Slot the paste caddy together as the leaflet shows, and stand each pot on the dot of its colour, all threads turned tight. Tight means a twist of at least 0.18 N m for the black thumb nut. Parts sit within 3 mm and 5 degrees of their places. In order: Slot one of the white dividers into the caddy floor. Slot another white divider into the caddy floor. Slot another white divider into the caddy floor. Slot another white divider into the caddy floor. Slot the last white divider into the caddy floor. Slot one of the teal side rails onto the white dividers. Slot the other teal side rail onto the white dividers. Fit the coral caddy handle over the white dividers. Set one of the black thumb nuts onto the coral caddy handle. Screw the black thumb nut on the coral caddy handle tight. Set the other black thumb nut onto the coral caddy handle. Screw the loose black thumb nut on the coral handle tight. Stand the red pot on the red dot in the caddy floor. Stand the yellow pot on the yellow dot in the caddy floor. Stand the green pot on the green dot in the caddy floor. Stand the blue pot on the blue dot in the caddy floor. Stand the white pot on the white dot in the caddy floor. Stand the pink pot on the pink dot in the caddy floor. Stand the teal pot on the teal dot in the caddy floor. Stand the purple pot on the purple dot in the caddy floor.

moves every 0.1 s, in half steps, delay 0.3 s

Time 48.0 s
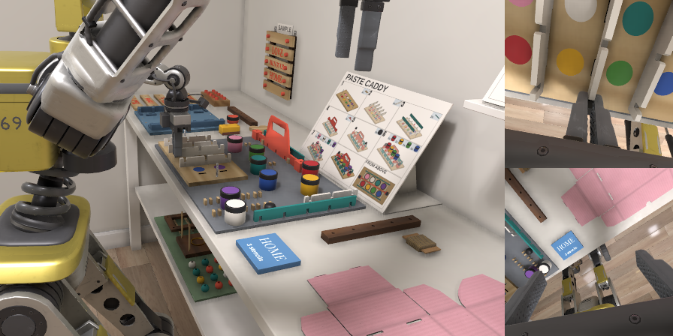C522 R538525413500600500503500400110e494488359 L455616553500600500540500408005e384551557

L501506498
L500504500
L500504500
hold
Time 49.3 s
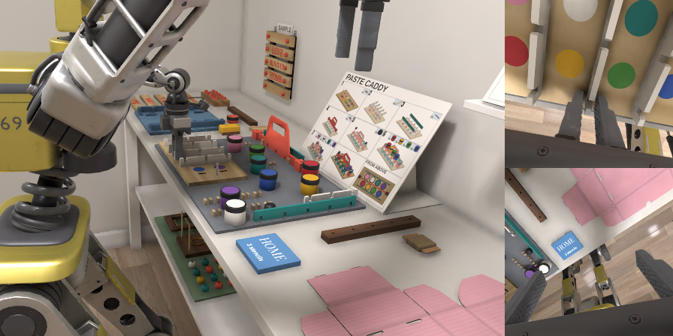C522 R538525413500600500503500400110e494488359 L455618553500600500540500408015e385550558

L551430473496500499500e551490533
L571452459494500498500
L588474452492500498503
L593492449491500495500
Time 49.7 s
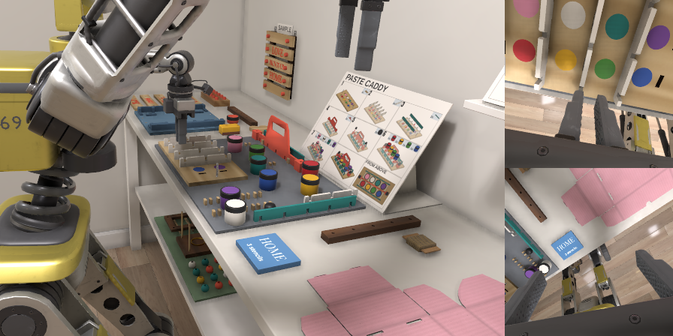C522 R538525413500600500503500400110e494488359 L460604551501600499540499408015e386551559

L593500449491500495504
L593502449493500496500
L593502447493500496505
L593504447491500495500e609464497
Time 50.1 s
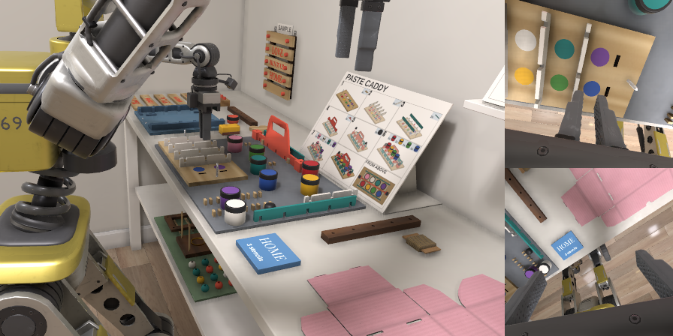C522 R538525413500600500503500400110e494488359 L478599540503600493540493408015e406544568

L593506449491500495500e600468490
L595508449493500496500e600474482
L593510449493500496500
L593512449491500495500
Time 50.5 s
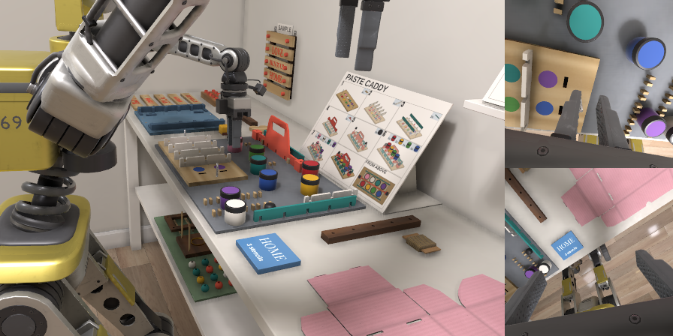C522 R538525413500600500503500400110e494488359 L499599529505599488539487409020e430536570

L592514451491500494500
L592514451493500494500
L593516449493500496500
L592518451491500495500
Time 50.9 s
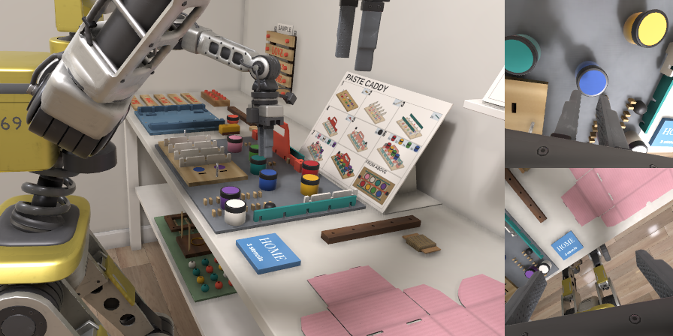C522 R538525413500600500503500400110e494488359 L519602518507598482539481410020e452532564

L592518453491500494500
L589518454493500494500
L580514458495500496500
L563512467495500496500
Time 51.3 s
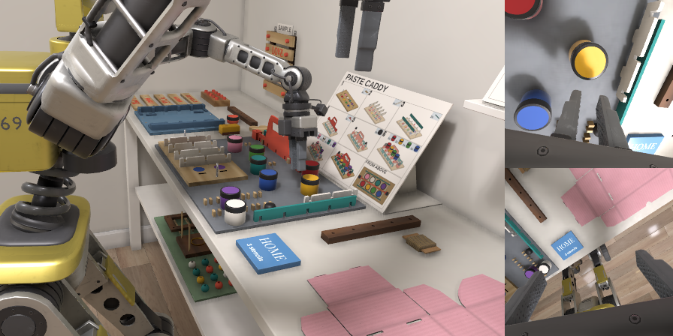C522 R538525413500600500503500400110e493488359 L539605506510597476538474411020e470535554

L538508481
L516506494
L504504499
L501502502
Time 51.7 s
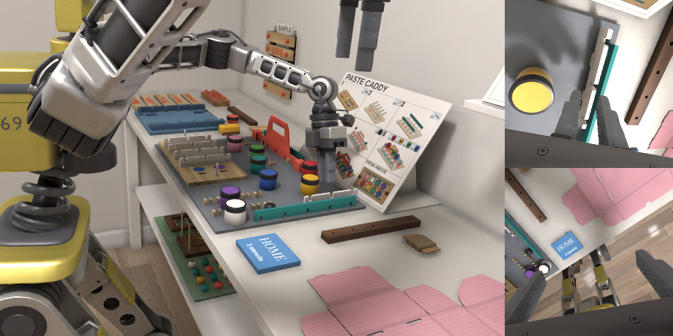C522 R538525413500600500503500400110e494488359 L554608498511595472538470413020e483540542

hold
hold
hold
L503514497
L504528493
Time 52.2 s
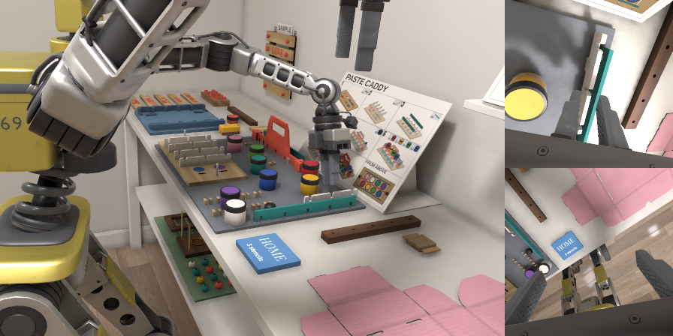C522 R538525413500600500503500400110e494488359 L555609497512595472538469413020e484541541

L505536491
L505530491
L502518492
L501506498
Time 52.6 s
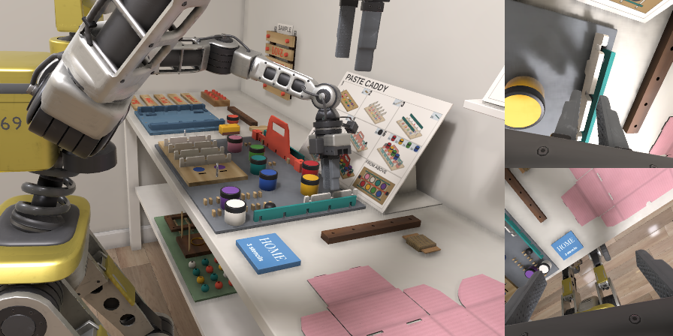C522 R538525413500600500503500400110e494488359 L556613496512595472538469413020e485542540

hold
L500500500500500500480
hold
L500500500
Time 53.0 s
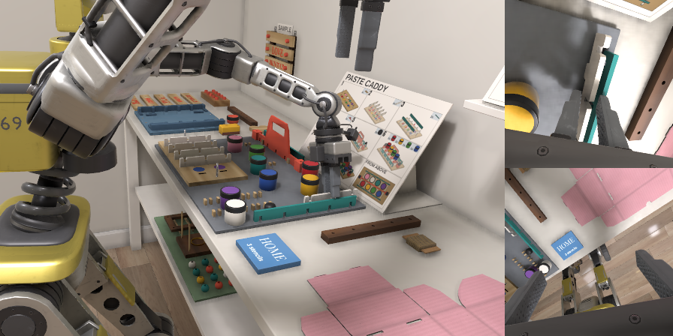C522 R538525413500600500503500400110e494488359 L557616495512595472538469413020e486545538

hold
hold
hold
L493474504
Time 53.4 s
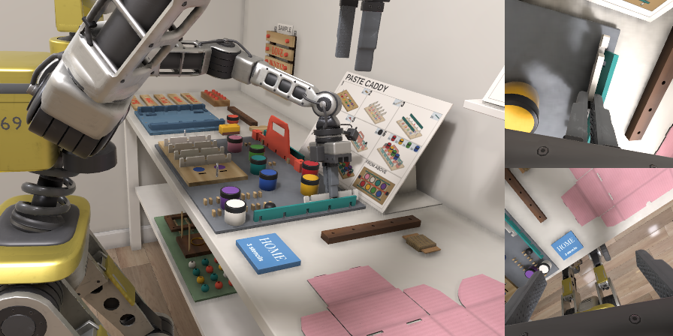C522 R538525413500600500503500400110e494488359 L557616495512595472537469412005e486545538

Re501500498 L481448509502500501500e486462521
L454444523506500502500e469448539
L426454536507500504500e449456557
L411460546509500506500
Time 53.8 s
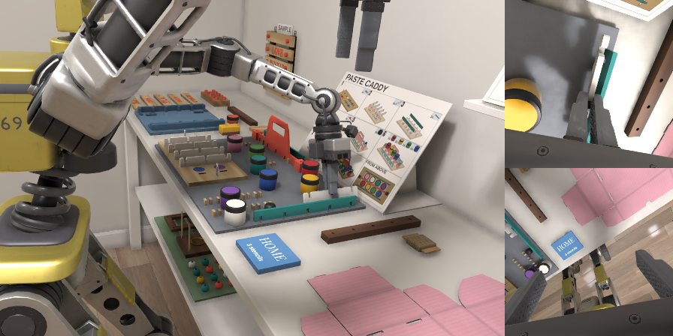C522 R538525413500600500503500400110e494488359 L556612496512595472538470412005e485543539

L406462549511500507500
L404468546511500505500
L402474548511500505500
L401482550511500507500
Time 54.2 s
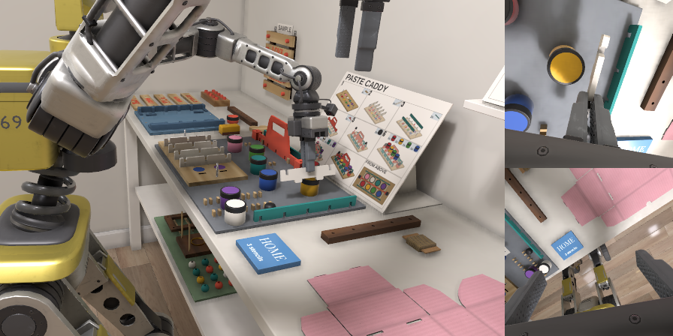C522 R538525413500600500503500400110e494488359 L540602504510597478539476411005e475534550

L401490550511500507500
L399500551512500508500
L399508551513500506500
L401514550511500505500e410514525
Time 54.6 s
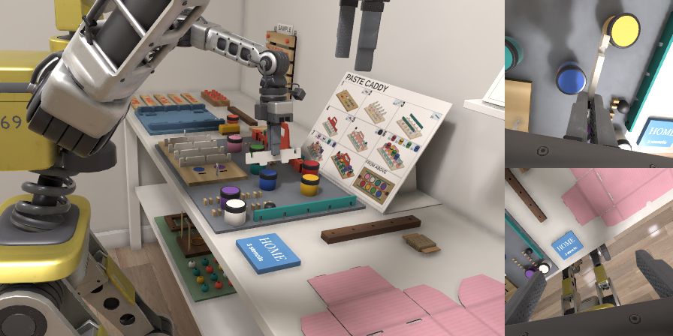C522 R538525413500600500503500400110e494488359 L519597514507599486539484409005e459530561

L403520550511500507500
L411528546511500507500
L420538540511500505500
L447546527
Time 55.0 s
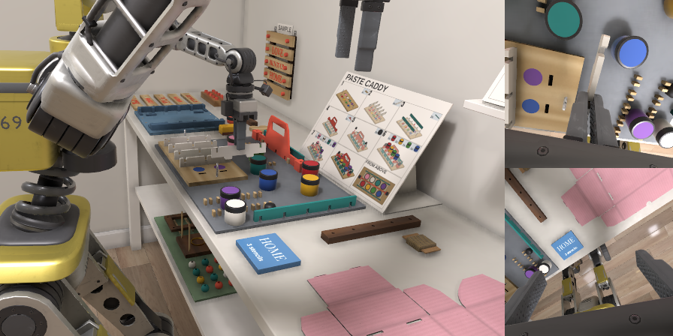C522 R538525413500600500503500400110e494488359 L497599525503600494540493409005e439532568

L476548512
L493536502
L500520500
L502508501
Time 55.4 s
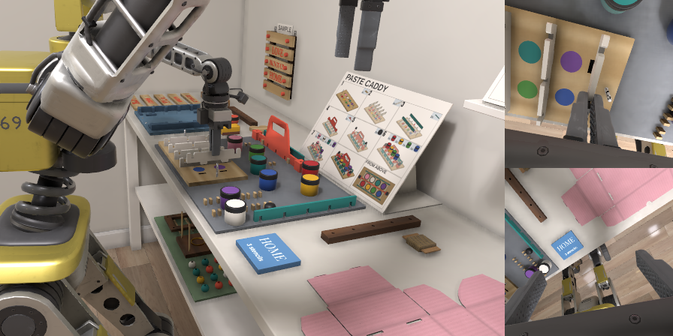C522 R538525413500600500503500400110e494488359 L483607532501600500540499408005e423538570

hold
hold
L500500500
hold
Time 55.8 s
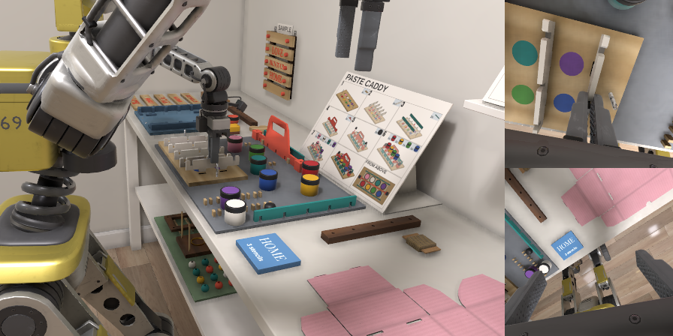C522 R538525413500600500503500400110e494488359 L483611532500600500540500408005e423539570

hold
L500504500
L500508500501500502500
L500508500
L500508500
L500510500
L500510500
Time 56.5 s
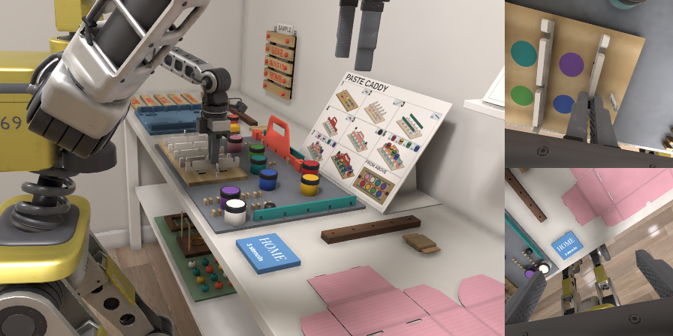C522 R538525413500600500503500400110e494488359 L483613532499600500540501408005e424539570

L500508500
L500508500
L500506500
hold
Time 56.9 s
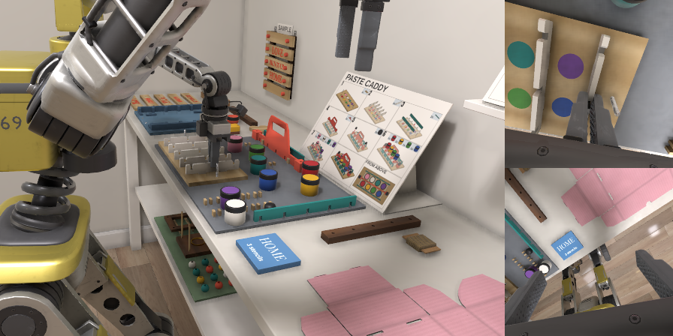C522 R538525413500600500503500400110e494488359 L483615532499600500540501408005e425539570

hold
L500502500500500500510
hold
hold
hold
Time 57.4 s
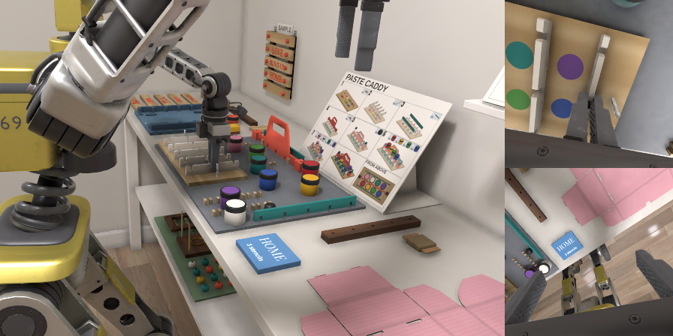C522 R538525413500600500503500400110e494488359 L483615532499600501540501408005e425539570

L501484498
L503458497
L514436485
L534426466
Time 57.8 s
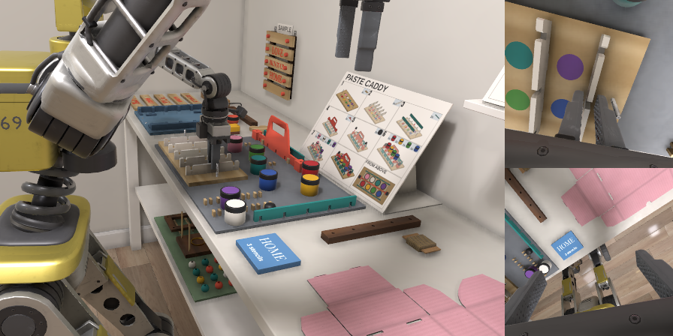C522 R538525413500600500503500400110e494488359 L483615532499600501540501408015e425539570

L554436446500500500504
L568458434
L574476425
L577488422
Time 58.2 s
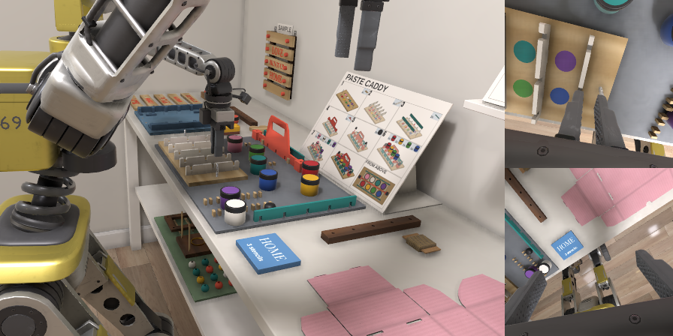C522 R538525413500600500503500400110e494488359 L486603529500600500540501408015e429537570

L578500420
L577510422
L575520423499502498503e594496439
L574530425e587502433
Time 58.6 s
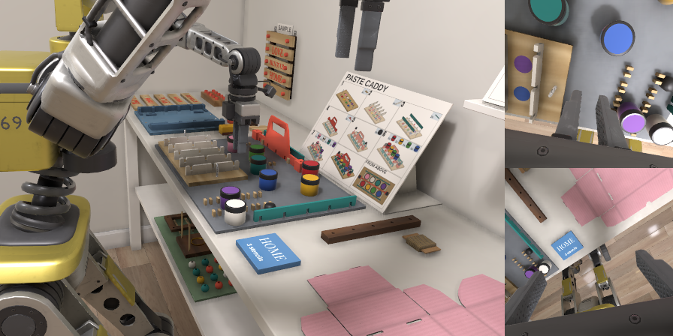C522 R538525413500600500503500400110e494488359 L502597513499600501540501408019e453529564

L574538427
L571544430
L563540438
L551530452
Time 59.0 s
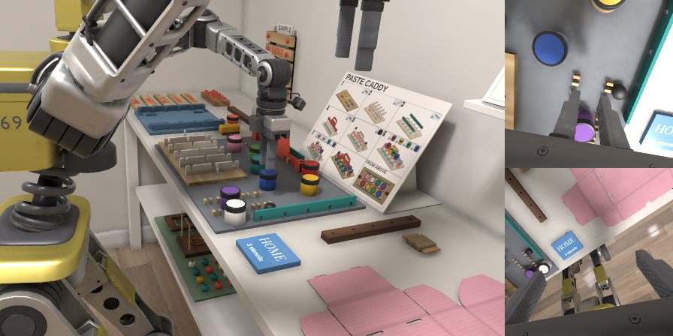C522 R538525413500600500503500400110e494488359 L518601496500600500539500408022e474529550

L533520470
L514512487
hold
L499502502500500500500
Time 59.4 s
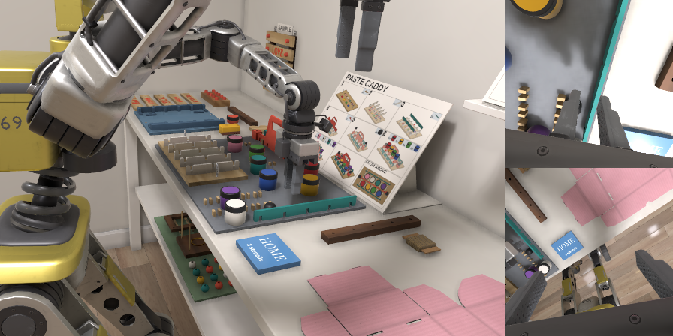C522 R538525413500600500503500400110e494488359 L531608484500600500539500408022e487534536

hold
hold
hold
L501516502
L502534501
